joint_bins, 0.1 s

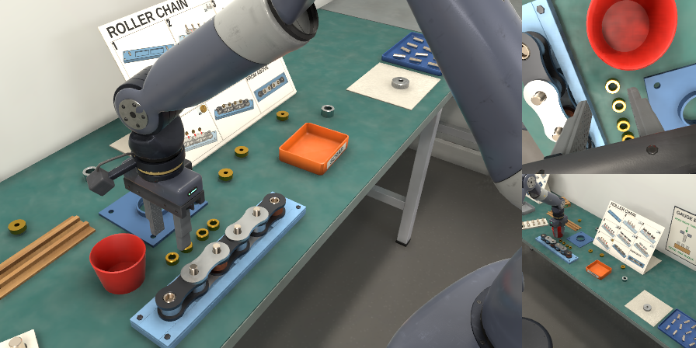R joints -32 49 79 1 52 102, 489 268 65, 0 1 -100, 95 32 0, 44. Torso joints 505. Base. Camera -38 472 593, 65 -46 -61, -58 -82 0

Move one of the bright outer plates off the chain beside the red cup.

126 119 141 128 124 130 101 128 128 128 128
